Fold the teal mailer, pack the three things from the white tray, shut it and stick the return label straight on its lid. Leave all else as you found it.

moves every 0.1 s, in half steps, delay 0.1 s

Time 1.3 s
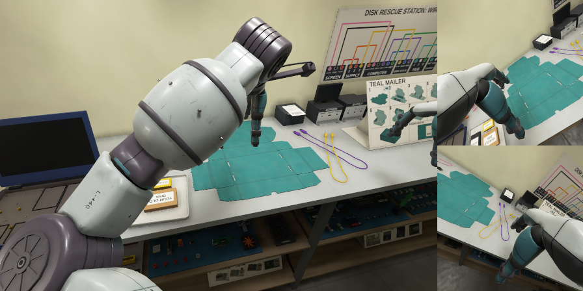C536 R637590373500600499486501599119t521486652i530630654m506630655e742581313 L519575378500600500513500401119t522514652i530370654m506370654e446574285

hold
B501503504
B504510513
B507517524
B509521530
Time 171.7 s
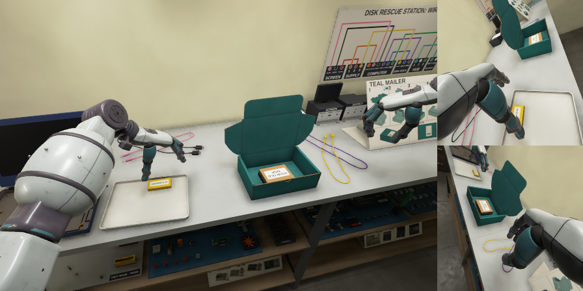C536 R628594393500600500419500559044t521526653i530590654m506590654e734581314 L448618385501600500428500431119t521513652i530371654m506370655e425587262

hold
hold
hold
L500506500500510500500t500497501i500502501m500501500
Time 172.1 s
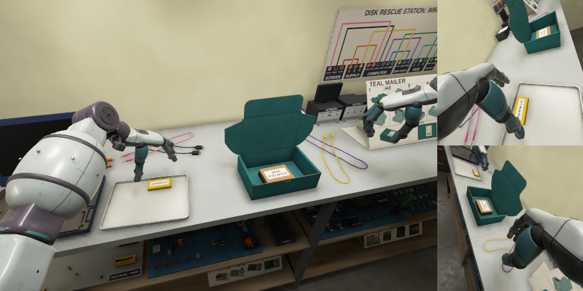C536 R628594393500600500419500559044t521526653i530590654m506590654e734581314 L443619387500600500432500426119t521513652i530371654m506370655e425587262

L500512500500518500500t500494501i500505501m500505500
L501518502500526500500i500506501m500508500
L501520502500530500500t500495500i500505500m500510500
L500520500500534500500t500495500i500504500m500505500
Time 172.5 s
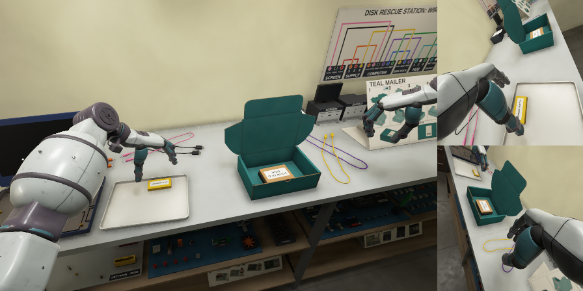C536 R628594393500600500419500559044t521526653i530590654m506590654e734581314 L443621387500600500425500434112t521508653i530376655m506375655e426588264

L500520500500534500500i500504500m500504500
L500520500498532499500t500494501
L500520500498532501500t500499500i500500499m500501500e518500534
L500520500499534502500i500501500e517496536
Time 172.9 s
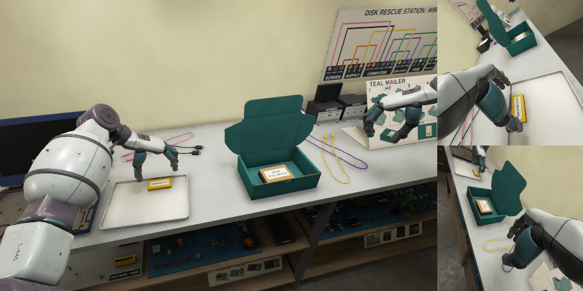C536 R628594393500600500419500559044t521526653i530590654m506590654e734581314 L443625387501600501411501454101t522502653i530381655m506381655e429591271

L499520502500532500500
L499518502498528499500i500501500
L500518500498522501500
L500524500499514502500
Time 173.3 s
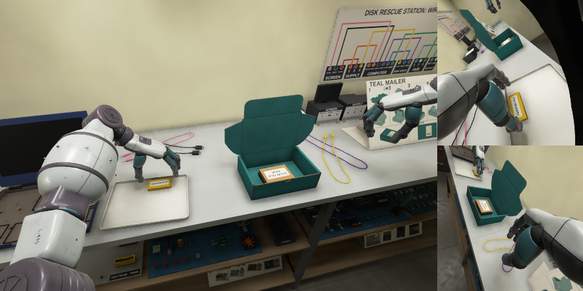C536 R628594393500600500419500559044t521526653i530590654m506590654e734581314 L443629387501600500403501475100t522502653i530382655m506381655e433591277

L500536500
L500542500
L500540500
L500526500
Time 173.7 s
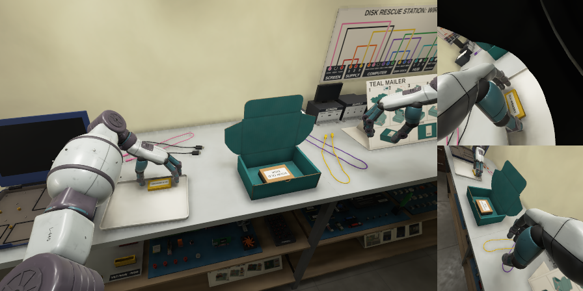C536 R628594393500600500419500559044t521526653i530590654m506590654e734581314 L443636387500600500402500482100t522502653i530382654m506381655e434593279

hold
hold
L500506500
Lt500498500i500503500m500502500
Lt500495500i500506500m500506500
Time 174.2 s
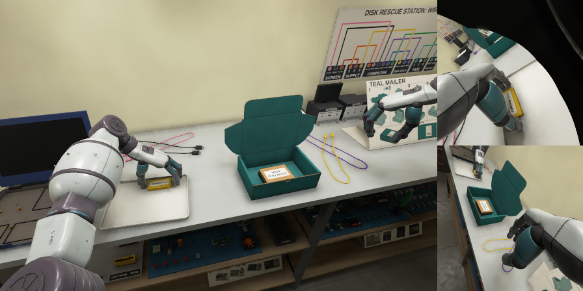C536 R628594393500600500419500559044t521526653i530590654m506590654e734581314 L443638387501600501402501481100t522502653i530382654m506382654e434595279

Lt500492500i500509500m500509500
Lt500489500i500510500m500512501
Lt500487500i500511500m500513501
Lt500488500i500506500m500511500
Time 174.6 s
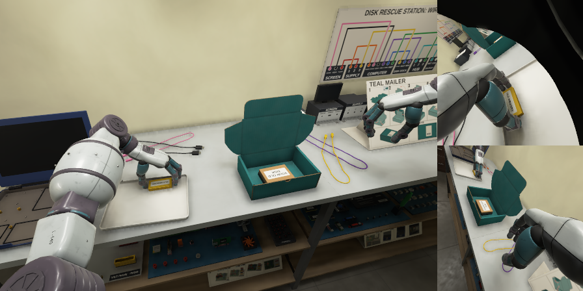C536 R629594393500600500419500559044t521526653i530590654m506590654e734581314 L443638387501600501402501481083t522495653i530393654m506390654e434595279

Lt500496500i500504500m500499500
Lt501487500i500509500m500501500
Lt501478500i499515500m500504500
Lt501476499i499517499m500506500
Lt502475499i499519499m500509500
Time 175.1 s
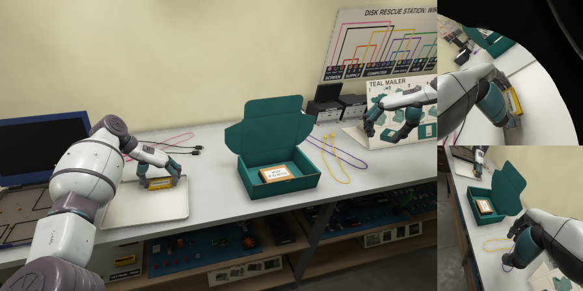C536 R629594393500600500419500559044t521526653i530590654m506590654e734581314 L443638387500600501402501481079t521492653i530393655m506392654e434595279

Lm500509499
hold
Lt502475498
hold
L498504499
L498482499
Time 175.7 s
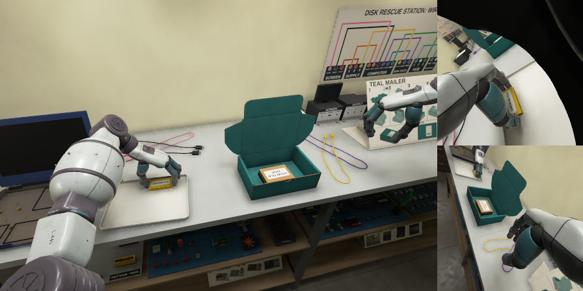C536 R629594393500600500419500559044t521526653i530590654m506590654e734581314 L443638387500600500402500481078t521492653i530394655m506393654e434595279

L498456499e497478503
L504424501e497464503
L515410498e497462503
L541416493500498500500e493472494
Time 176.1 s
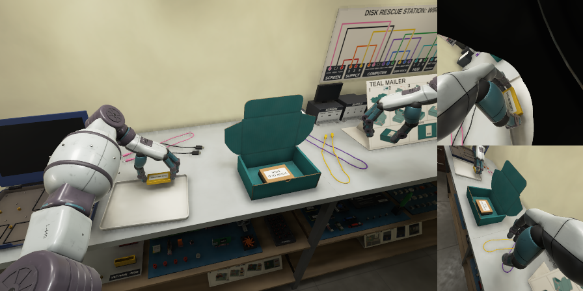C536 R628594393500600500419500559044t521526653i530590654m506590654e734581314 L444628387500600500402500481077t521492653i530394655m506393654e434591279

L570436488500494500500e488484484
L594462482500494500500e485496477
L607478480498494499500e488504476
L614486479499494498500e491506481
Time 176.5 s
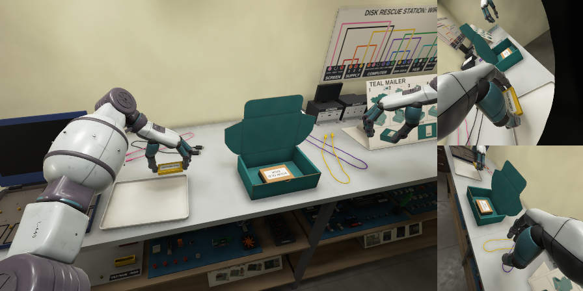C536 R628594393500600500419500559044t521526653i530590654m506590654e734581314 L459616384499600500402499478077t521492653i530394655m506393654e432587276

L613488481501492498500e494506490
L612488485501494498500e498504493
L615490490501494498500e504504507
L616492499e513504522
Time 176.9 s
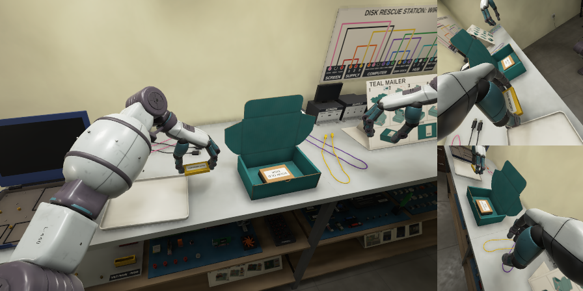C536 R628594393500600500419500559044t521526653i530590654m506590654e734581314 L482613380499600500404499473077t521492653i530394655m506393654e431588274

L617496505e518504532
L615498513501498498500e526504542
L613502520e532504550
L613500527501500498500e540506559
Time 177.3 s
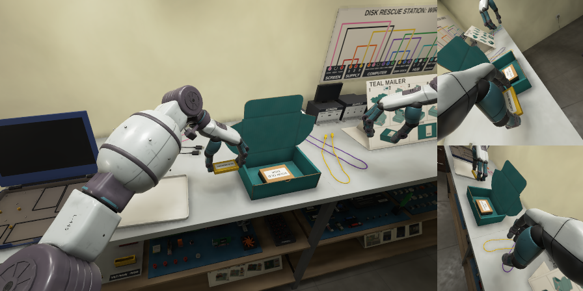C536 R628594393500600500419500559044t521526653i530590654m506590654e734581314 L506613382499600500404499471077t521492653i530394655m506393654e434588280

L612504529501502498500e543504562
L612504531501502498500e547502563
L610504530e550498561
L612502531501502498500e555500563
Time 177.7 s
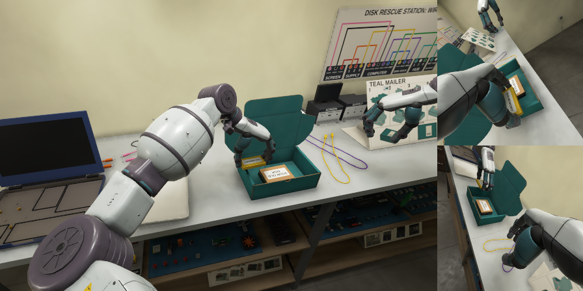C536 R628594393500600500419500559044t521526653i530590654m506590654e734581314 L529613388499600499404499472077t521492653i530394655m506393654e443588293

L606510529e556504559
L585536523e546516544
L556560515e527528522
L525572507e511534505
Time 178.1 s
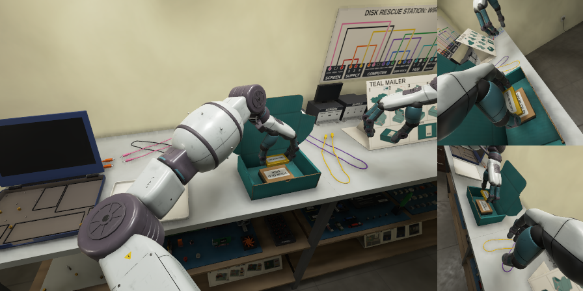C536 R629594393500600500419500559044t521526653i530590654m506590654e734581314 L549618393500600499404499473077t521492653i530394655m506393654e455589305

L506564502
L498546499
L499532498
L500514500502502501500
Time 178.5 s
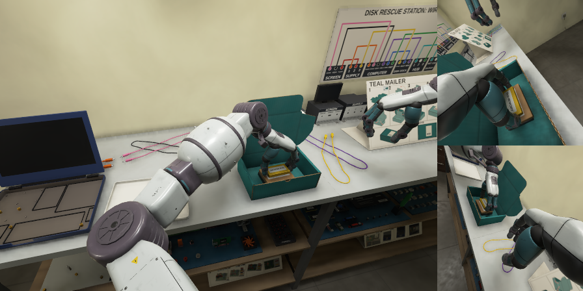C536 R628594393500600500419500559044t521526653i530590654m506590654e734581314 L550630394500600499404500473077t521492653i530394655m506393654e456595305

hold
hold
hold
R492500514496506505500t500499500i500501500m500501500 L500502500t501487500i500509500m500503500
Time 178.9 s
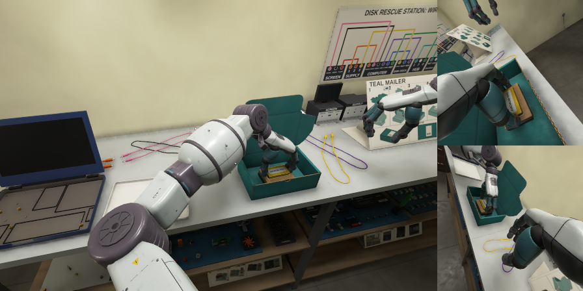C536 R628594393500600500419500559044t521526653i530590654m506590654e734581314 L551631394500600500404500474077t521492653i530394655m506393654e456596305

R484502529491514512500 Lt500501500i500501500m500501500
R474504543486518519500 Li500499500m500499500
R472504548485522523500 L500494500
R469504552485524525500 L500454500t500499500i500499500m500498500
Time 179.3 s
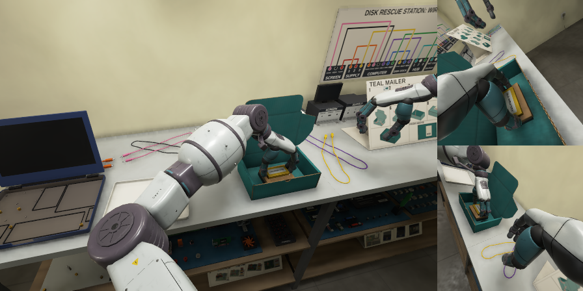C536 R624594399490599494426497567045t521525653i530591654m506591655e732582317 L551631394500600500404500474081t521495653i530393655m506393654e456596305

R472504550485524525500 L498410499500498500500t500499500i500499500e500454508
R470504548487524525500 L495386496500488500500t500504500i500495500m500495500e491438502
R473504546487524523500 L489390489500478500500t500508500i500491500m500493500e482440491
R470504548485524523500 L481408485500470500500t500507500e474450481
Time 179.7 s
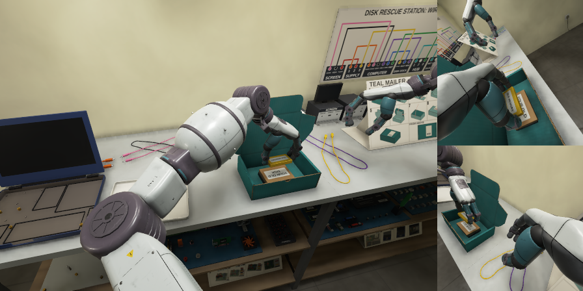C536 R617595409471595486439493579045t521525653i530591654m506591655e727585322 L550613393500600500405500468087t521496653i530389655m506389654e456589306

R470504550485526525500 L476424481500464500500t500502500i500497500e467456470
R470506550485526525500 L474438481500460500500e467460468
R470506548487524523500 L476444481500460500500e468462466
R471504546487524523500 L478446483500460500500
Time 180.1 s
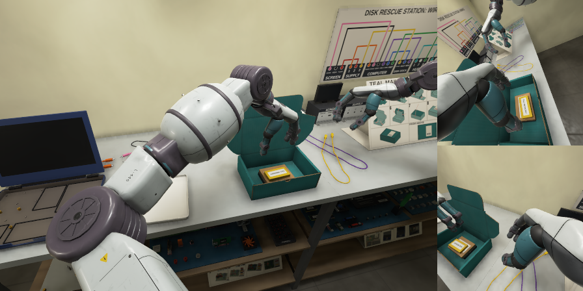C536 R610595419453586481455495589045t521525653i530591654m506591655e723589326 L545598389500600500417500445096t521501653i530384655m506384654e450579301

R470506548485524525500 L477448485500462500500
R469508552484524527500e479516517 L480448490500462500500
R466514557486522527500e474518520 L481450495500460500500
R461520566488516530500e464528525 L485452502500460500500
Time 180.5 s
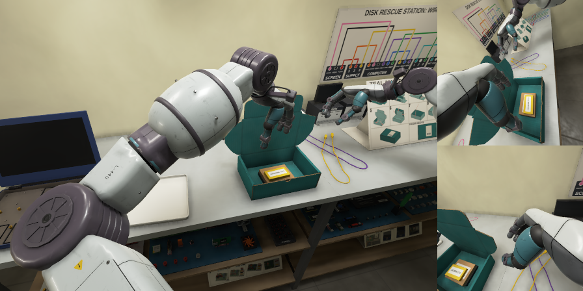C536 R603596429435574482471498596045t521525653i530591654m506591655e718592330 L541587387500600500435500424096t521500653i530384655m506384654e445572296

R458526569489510532500 L487452509500462500500
R451526551493504525500 L491454516500462500500
R446518525498502516500 L492454523500460500500
R449506503 L495456526499460502500e519454514
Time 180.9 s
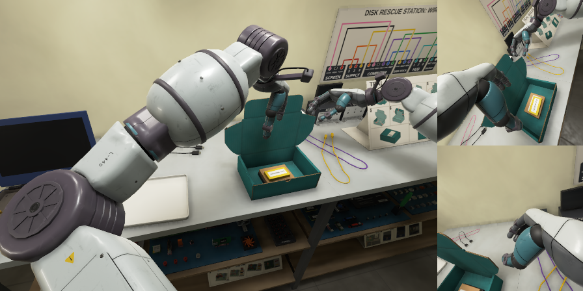C536 R593600441422559480476501597045t521525653i530591654m506591655e709599336 L538578389501600500459500409096t521500653i530384655m506384654e445564295

R461502491 L496456528501460502500
R479498492 L499458535501462502500
L500462539501462502500
L501462542502460501500
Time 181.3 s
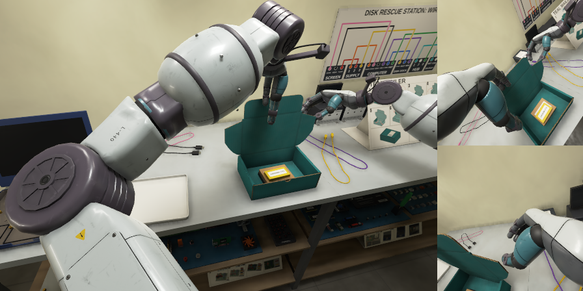C536 R587600440421558481477500597045t521525653i530591654m506591655e706601338 L537569395501600500487500401096t521500653i530384655m506384654e451555299

L501462542502460501500
L503466549501460502500e551456533
L507476558499464502500e558458537
L516498562499476502500
